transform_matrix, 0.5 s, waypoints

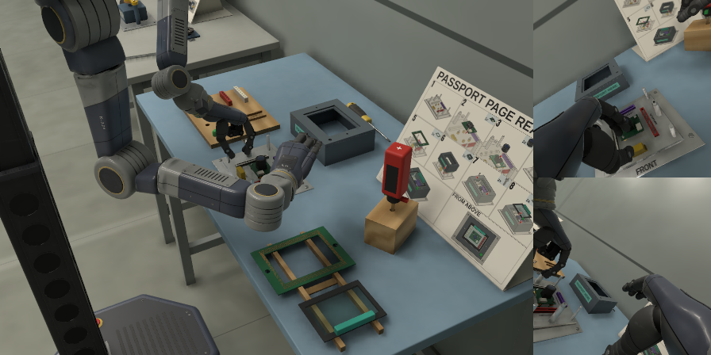R 422 -311 148, 48 48 -74, 53 52 67, 96, tips 15 -12 123, 21 106 124, 4 106 125, -13 107 122, -28 104 102. L 375 -102 90, 5 -17 -98, -100 -2 -5, 21, tips 15 -29 124, 24 -64 125, 7 -65 125, -10 -39 64, -22 -40 58. Base. Camera -19 -1186 845, 32 74 -59, 90 -43 -6
right matrix: -0.705 0.525 0.477 0.422 0.710 0.520 0.476 -0.311 0.002 0.674 -0.739 0.148; gripper: 0.096; thumb: 0.015 -0.012 0.123; index: 0.021 0.106 0.124; middle: 0.004 0.106 0.125; ring: -0.013 0.107 0.122; little: -0.028 0.104 0.102
left matrix: 0.008 -0.999 0.051 0.375 -0.985 -0.016 -0.170 -0.102 0.170 -0.049 -0.984 0.090; gripper: 0.021; thumb: 0.015 -0.029 0.124; index: 0.024 -0.064 0.125; middle: 0.007 -0.065 0.125; ring: -0.010 -0.039 0.064; little: -0.022 -0.040 0.058
base: 0.000 0.000 0.000

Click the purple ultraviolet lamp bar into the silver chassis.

right matrix: -0.704 0.525 0.477 0.422 0.710 0.522 0.473 -0.308 -0.001 0.672 -0.741 0.149
left matrix: 0.007 -0.999 0.051 0.375 -0.985 -0.016 -0.173 -0.099 0.174 -0.049 -0.984 0.090; thumb: 0.015 -0.028 0.124; ring: -0.010 -0.040 0.066; little: -0.021 -0.039 0.060
base: 0.000 -0.016 0.001
